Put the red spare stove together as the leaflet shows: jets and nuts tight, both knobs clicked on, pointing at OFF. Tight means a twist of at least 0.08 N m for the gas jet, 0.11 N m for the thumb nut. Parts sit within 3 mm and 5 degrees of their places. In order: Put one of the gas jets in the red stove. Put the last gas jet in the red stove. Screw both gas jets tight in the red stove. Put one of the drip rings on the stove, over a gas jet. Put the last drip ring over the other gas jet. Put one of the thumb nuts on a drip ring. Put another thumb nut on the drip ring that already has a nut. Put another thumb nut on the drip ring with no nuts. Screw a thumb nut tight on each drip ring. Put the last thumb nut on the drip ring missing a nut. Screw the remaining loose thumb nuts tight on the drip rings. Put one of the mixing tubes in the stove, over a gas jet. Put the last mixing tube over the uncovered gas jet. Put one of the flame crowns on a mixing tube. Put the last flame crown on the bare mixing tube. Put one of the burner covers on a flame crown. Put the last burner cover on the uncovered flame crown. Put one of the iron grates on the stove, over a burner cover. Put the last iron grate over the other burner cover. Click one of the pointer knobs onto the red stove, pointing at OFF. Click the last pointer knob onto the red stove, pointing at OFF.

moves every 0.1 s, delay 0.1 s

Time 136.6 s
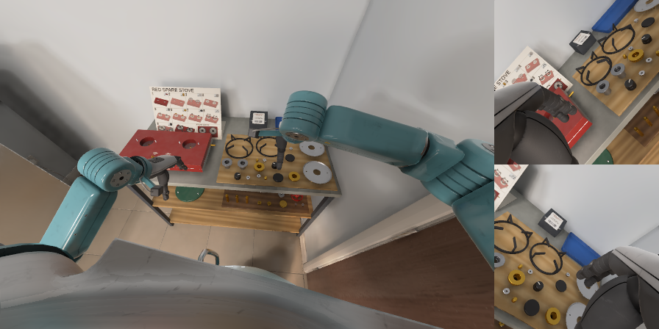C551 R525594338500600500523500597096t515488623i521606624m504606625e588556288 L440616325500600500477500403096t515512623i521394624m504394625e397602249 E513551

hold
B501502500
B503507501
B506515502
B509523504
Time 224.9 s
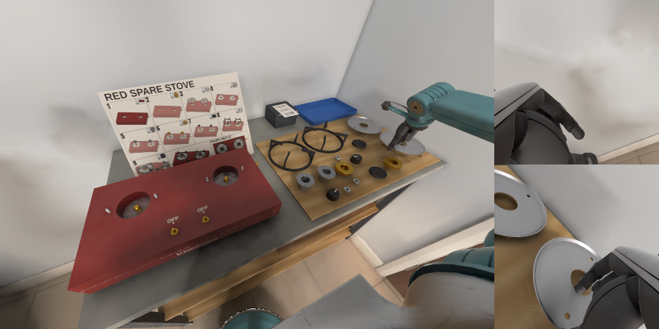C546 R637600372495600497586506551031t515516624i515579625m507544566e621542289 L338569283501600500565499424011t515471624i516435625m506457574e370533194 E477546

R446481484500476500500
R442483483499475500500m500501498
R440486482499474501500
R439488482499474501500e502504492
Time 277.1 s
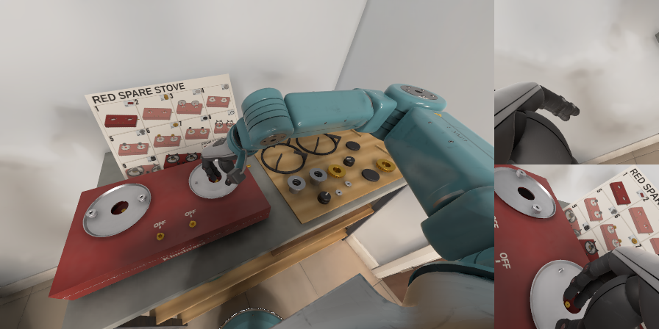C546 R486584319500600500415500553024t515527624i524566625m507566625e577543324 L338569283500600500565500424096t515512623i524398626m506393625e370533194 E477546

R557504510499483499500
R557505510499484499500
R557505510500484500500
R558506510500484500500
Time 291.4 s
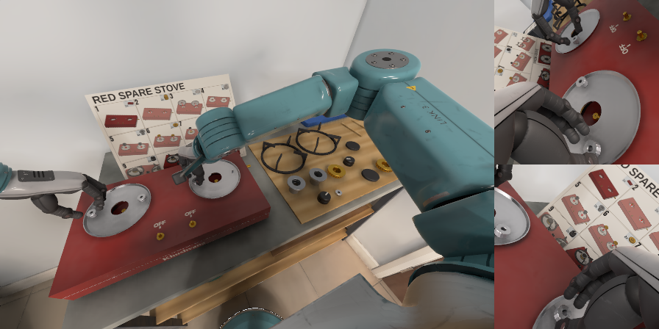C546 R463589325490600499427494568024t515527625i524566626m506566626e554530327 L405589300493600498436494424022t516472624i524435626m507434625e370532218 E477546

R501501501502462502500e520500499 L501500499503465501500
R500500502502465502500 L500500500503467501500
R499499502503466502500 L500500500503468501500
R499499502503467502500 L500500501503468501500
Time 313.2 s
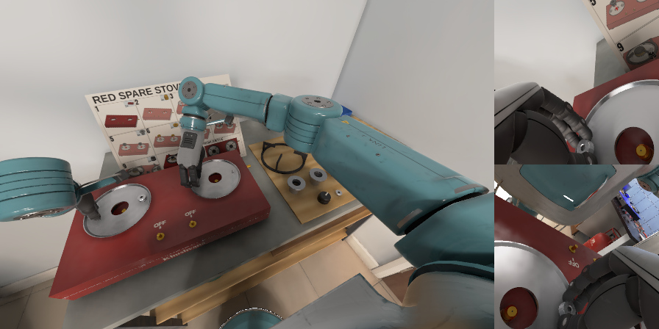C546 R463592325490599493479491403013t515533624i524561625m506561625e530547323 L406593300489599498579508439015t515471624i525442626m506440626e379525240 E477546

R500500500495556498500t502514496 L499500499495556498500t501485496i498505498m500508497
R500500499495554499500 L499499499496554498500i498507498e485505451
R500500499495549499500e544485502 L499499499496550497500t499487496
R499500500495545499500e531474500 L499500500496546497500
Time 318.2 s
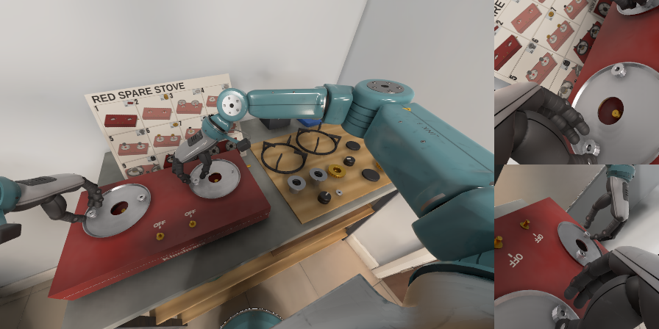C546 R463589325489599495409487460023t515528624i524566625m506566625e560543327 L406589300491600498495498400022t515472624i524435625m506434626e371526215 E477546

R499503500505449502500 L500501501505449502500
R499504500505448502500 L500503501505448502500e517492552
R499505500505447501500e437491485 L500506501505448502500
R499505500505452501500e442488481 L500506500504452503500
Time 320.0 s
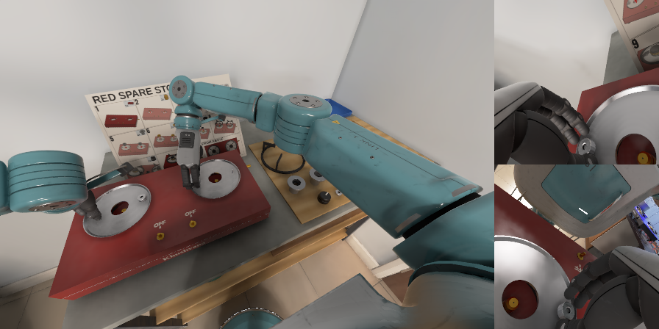C546 R463592325491599493503493400023t515528624i524566625m506566625e524545321 L406592300488599498590509457023t515472625i524435625m506434626e382524244 E477546

R501502500m500495500 L500501500t500494500
Rt500504500i500496500m500494500 Lt500494500i500505500m500506500
Rt500503500i500495500m500494500 Lt500499499i499505500m500506499
Rt500499500m500499499 Lt500500499i500505500m500501499
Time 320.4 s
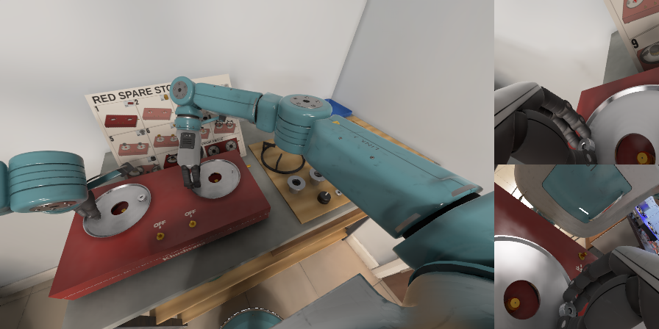C546 R463592325491599493503493400015t515531624i524562625m506561626e524545321 L406592300488599498590509457014t515468625i524440625m506440626e382524244 E477546

R500500500500503500500i500495500m500500499 L500501500499503500500t500496499i500501500m500502499
R500501501499521499500t500504499i499499499m500496498 L500501500498521499500t501489498i499502499m500504498
R500501501497540499500t501509498i499497498m500493498e547506516 L500501500496540498500t501484496i498504498m500507497
R500500501495551499500t501514496i498494497m499491497 L500500500496550498500t501486496
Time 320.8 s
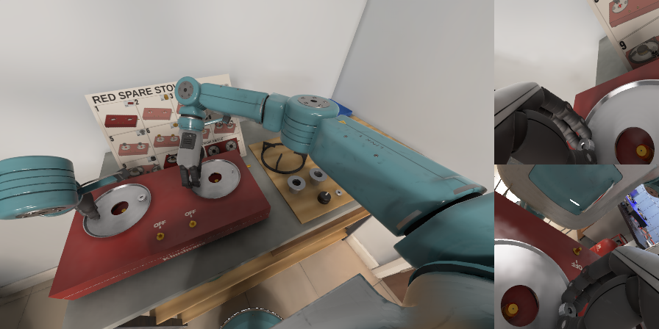C546 R463592325491599494483493402014t515531624i524560626m507560625e528546322 L406592300489599498579507440012t515468625i524441626m506440626e380524241 E477546

R500500501495553499500t501513496i498493498 L499500500496552498500t501486496i499506498e480506449
R500500500495552499500 L499500500496551498500t501484495m500508497
R501500500495550499500i499492498e547488503 L500500500496550498500i499506498
R500500500495546499500 L500500500496545498500
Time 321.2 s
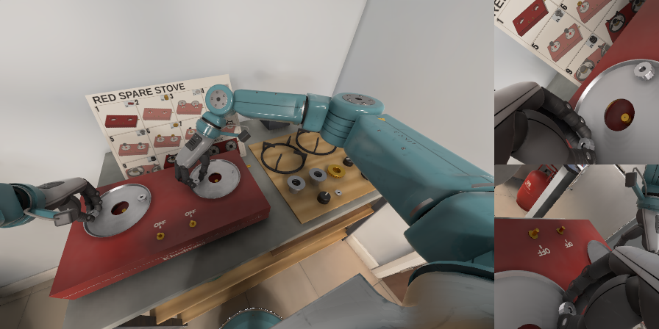C546 R463593325490599496421489440011t515533624i523560625m506558625e551547327 L405593300490600498519500402011t516467625i524441625m507440625e372526222 E477546

R500500501496541499500e524471499 L500500500497540498500
R500500501496537500500 L500500500497537498500
R500500500497534500500 L499500501497534498500
R501500500497532499500e503482498 L500500501497532499500e498513507
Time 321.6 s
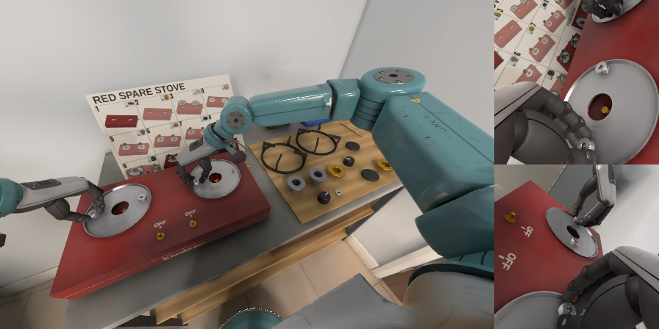C546 R463593325489599497401489493011t516533624i524559625m506558625e562537327 L405593300492600499462496407011t516467625i524441625m507441626e371528214 E477546

R500500500496532499500e501502500 L500500501498532499500e498520510
R500500500496536499500 L500500500497536499500e500520516
R500500500496542499500 L500500500496542499500t498484494m499507497
R500500500496546499500 L500501500495547499500
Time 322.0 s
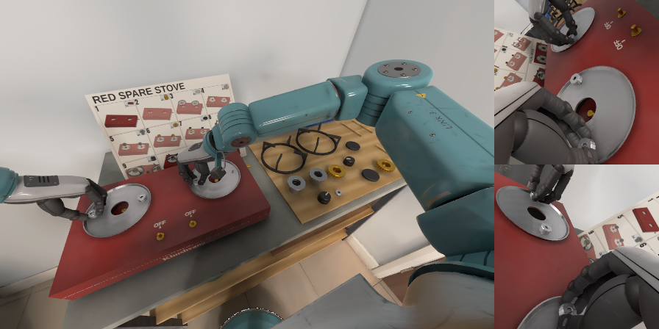C546 R463592324489599497409491541011t515533624i524559625m506558625e562534327 L405592300493600498423494437011t518467625i524441625m507441625e370534218 E477546

R500500501496550498500 L500501500495550498500
R500500501496552498500 L500501500495552498500t495485495i499507497e517503548
R500500501496553498500 L500501500495553498500
R500500501496553498500 L501501500495553499500e526499550
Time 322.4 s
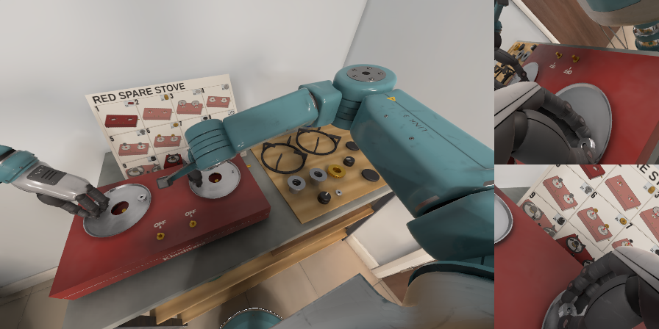C546 R463593325490599499459497591011t514532624i524558625m506558625e550536327 L405592300495600497400495503011t518466624i524440625m506441625e375537234 E477546

R500500500495553498500t502513496i498495498e451503489 L501501500495553499500
R500500500495552497500e453491485 L501501501495553500500
R500500500495552497500e455476480 L501501501495553500500t492485495i499506498e530493536
R500499500497543498500e465474481 L501501500496544500500e525487526
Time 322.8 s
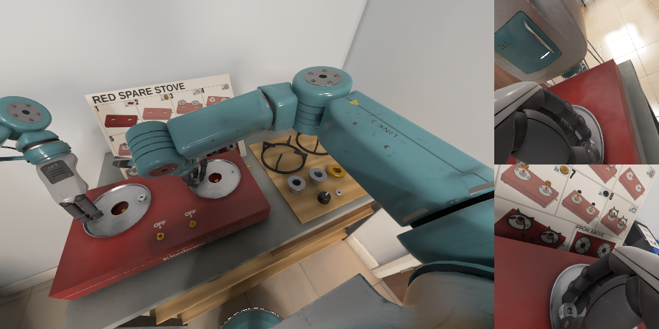C546 R463593325492600498533504594011t512532624i524558625m506558625e530535323 L406592300494600495429500571010t519466624i524441625m506442625e385537253 E477546

R500498500499524499500t506514496 L500500499497524500500
Rt506511497i499497499
Rt507512497
Rt507513496i499496498m500492496 Lm500505498
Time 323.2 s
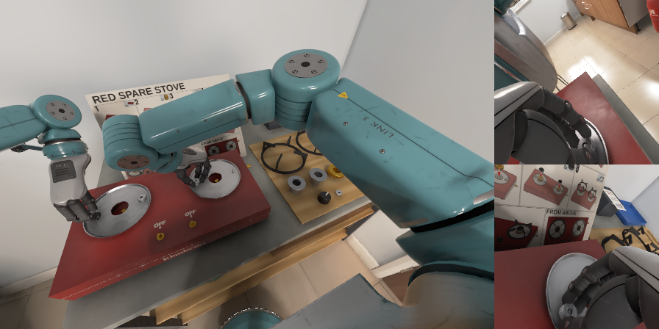C546 R463592325493600499560505580011t511533623i524558625m506558625e520529318 L406592300494600493454503589010t516467625i525441625m506442625e392534259 E477546

Rt505510497i499497499m500493497 Lt496488496i499506498m500504498
Rt502504499i500499500m500497499 L500499499t499495499i499502500m500501500
R501497500500498500500t500499500i500501500m500501500 L500498499500498502500t500501500i500499500m500499500
R501496500501484501500t500499500i500501500 L499496499502480502500t500501500i500499500
R500495500503468502500t500498500i500501500m500502500e522487508 L499495499504458503500t500501500i500498500m500498500e479495476
R500494500504458502500t500498500i500502500m500503500e530485510 L499495499505446502500t500502500i500498500m500497500e472493465
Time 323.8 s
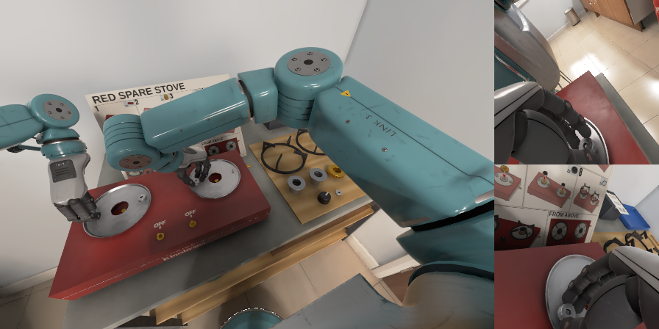C546 R463592325493600498552505585013t511531624i524559625m506559626e522528318 L406592300493600494444501583014t516469625i525439625m506441625e390534258 E477546

R500495499504456501500t500498500i500503500e535489510 L499495499505443502500t500503500i500497500m500496500e469493457
R501499500504456501500t502499500i500504500m500504500e538495511 L499497499505442502500m500496500e470495451
R501502500503456502500t503500501 L499498499505442502500i499498500m500497500
R500505500503456502500e541503509 L500499499505443502500m501498500
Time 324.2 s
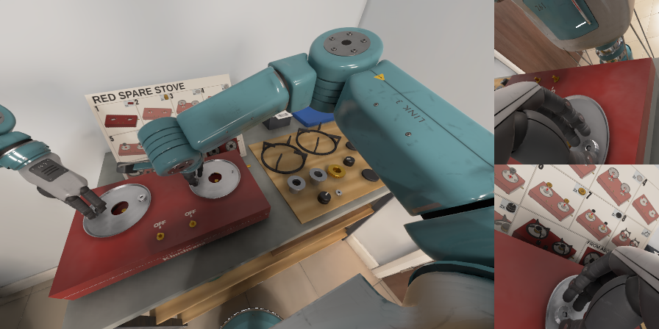C546 R463590325492600500493500600018t512529624i524562625m506563626e536523323 L406590300493600496402494518019t516471625i525436625m506437625e379531241 E477546

R501506500503458502500i500501500e539505507 L500500499505443502500e485492450
R500504500502472502500t501500500 L500500500505447501500
R501502500501489501500m501500500 L500500499505453501500t499500499
L500500499505457501500e499487476
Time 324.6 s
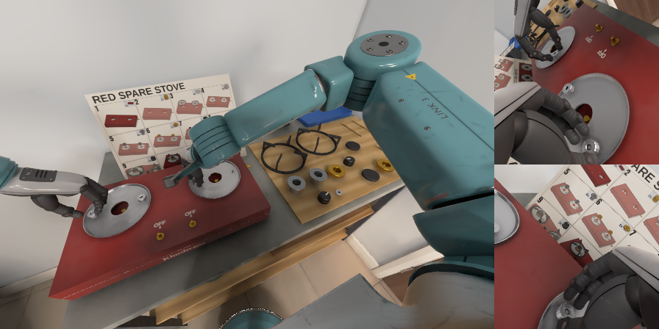C546 R463592325490599499441495581020t514529625i524564625m506565626e551525325 L405590300493600497419492441021t516471625i524435625m507435625e371528221 E477546

L501500499504460501500e500490485
L502499500504462501500e499499491
L501501500503461501500e497512498
Re500502500 L500502500504457502500e497518507
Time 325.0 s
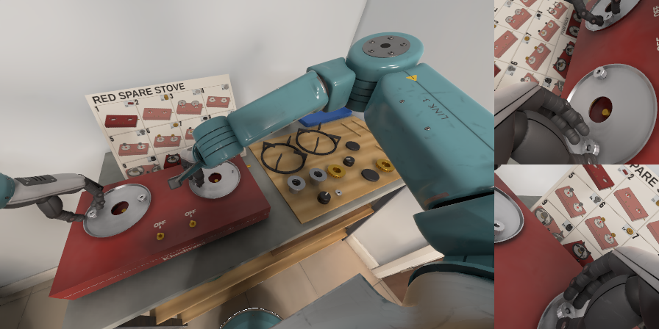C546 R463592325489599499440494580020t514529624i524564625m507565626e551525326 L406590300492600498466496406021t515471624i524435625m507435625e371525214 E477546

L500502501505454502500e499521517
L500502501506450502500
L500506501505447502500
L500504502504462502500
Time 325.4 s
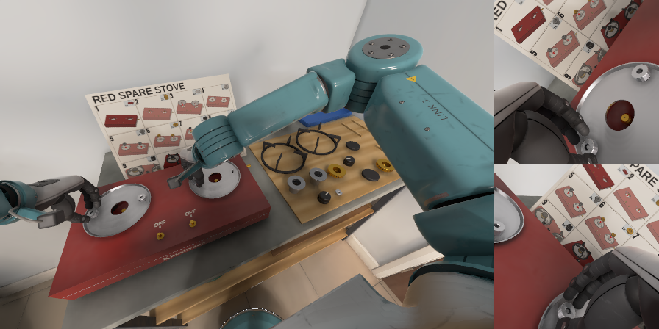C546 R463592325489599499440494580020t514529624i524564625m507565626e551526326 L406591299491600499530501405021t515471624i524435625m507435625e371532221 E477546

R500500500 L501502501502483502500
hold
hold
hold
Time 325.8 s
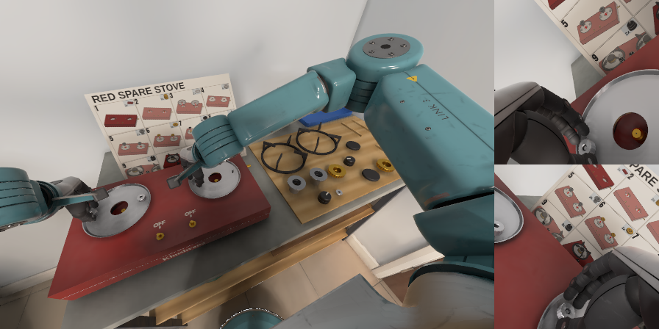C546 R463591325489599499440494580020t515529624i524564625m507565626e551525326 L406591300489599499560506421021t515471624i524435625m507435625e374532230 E477546

R500502501501500498500t501505500i500497500m500495500e494495498 L500502500500500498500t500497500i500504500m500504500
R499503501502500496500i500496500m500494500 L499503500501500496500t500496500m500505500
Rt501500500i500496500m500494499 L499502500501500496500i500505500m500505500
R500501501500500498500i500496500m500494499 Lt500502500i500505500
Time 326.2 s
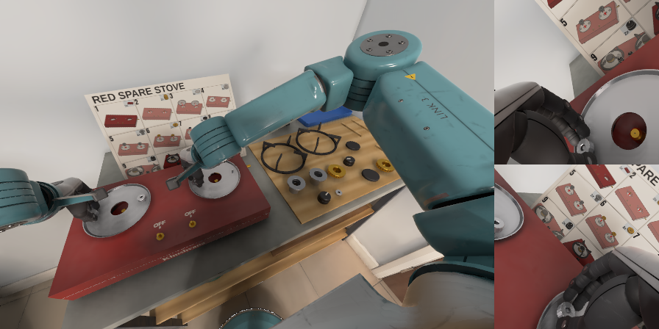C546 R463592325492600500440495580016t515530625i524562625m507561626e549524325 L406592300492600500561505421016t515469624i524438625m507438625e373533229 E477546

R500502501i500496500m500499499 L500501501i500505500m500499500
Ri500496500 L500501500500501500500i500505500m500499500
R500501499500503500500t500507498i499499499m499498499 L500500500500504500500i500506500
R500501499500506500500t501515496i498496498m499493498 L500500500500507500500t501493499i499503499m499505499
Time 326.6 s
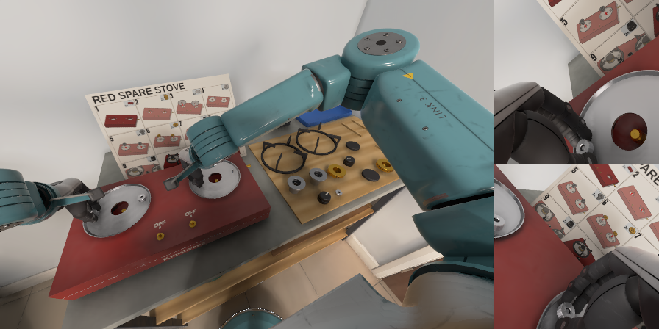C546 R463593325494600500440496580015t515529625i524558626m507558625e549524325 L406593300493600500560504420015t515471624i524443626m507439626e373533228 E477546

R500500500500508500500t502522493i498492497m499490496 L500500500500508500500t501487497i498505497m499508497
R500500500500509500500t503524492i498489496m499490495 L500500499500508500500t501490498m500506498
R500500500500509500500 L500500499500508500500t501489497i499506497m500505497
R499500501500508500500i498488496 L500500500499508500500t501487496i499507497m500507497
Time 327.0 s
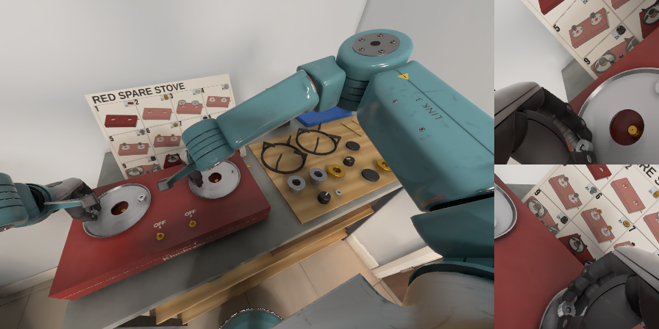C546 R463593325494600501449496586010t514532624i524559625m506555624e546524325 L406593300493600501551504414011t515469624i524444625m506441625e372533225 E477546

R499500501499508500500 L500500500499508500500t500485495i498508497m499508496
R500500501499508500500 L500500500500508500500t500487496m500507497
R500500501500509500500 L500500500500508499500t499487496
R500500501500508500500 L500500500500508499500m500507497
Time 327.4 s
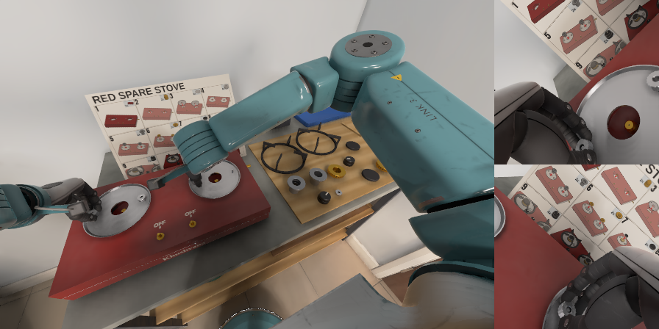C546 R463593325494600500459497591009t513533624i525558625m505555624e543525325 L406593300493600501541503409011t516468624i523444625m506441625e371534222 E477546

R500500501500505500500 L500500500500505500500
Rt506522492 L500500500500502500500i499508497
Lt498485495i499509497m499508497
Lt498482494i498510496m499509496
